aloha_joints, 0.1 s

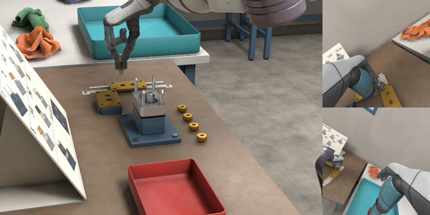R joints 29 106 -4 127 85 -58 42, 545 -430 445, 0 0 -100, 100 0 0, 119, tips 21 -14 152, 30 130 154, 6 130 155. L joints 86 17 -87 90 31 -82 85, 755 -106 112, 3 0 -100, -99 -12 -3, 0, tips 21 -45 153, 24 -72 155, 9 -56 79. Torso joints 524. Camera 837 1342 585, -12 -91 -40, -99 13 1
[1.492, 0.292, -1.526, 1.579, 0.548, -1.423, 1.483, 0.00, 0.021, -0.045, 0.153, 0.024, -0.072, 0.155, 0.009, -0.056, 0.079, 0.513, 1.854, -0.067, 2.218, 1.477, -1.015, 0.727, 1.00, 0.021, -0.014, 0.152, 0.030, 0.130, 0.154, 0.006, 0.130, 0.155, 0.524]

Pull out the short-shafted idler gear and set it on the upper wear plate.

[1.489, 0.296, -1.526, 1.588, 0.540, -1.419, 1.491, 0.00, 0.023, -0.057, 0.150, 0.026, -0.060, 0.151, 0.009, -0.056, 0.078, 0.515, 1.854, -0.069, 2.218, 1.477, -1.015, 0.727, 1.00, 0.021, -0.014, 0.152, 0.030, 0.130, 0.154, 0.006, 0.130, 0.155, 0.524]
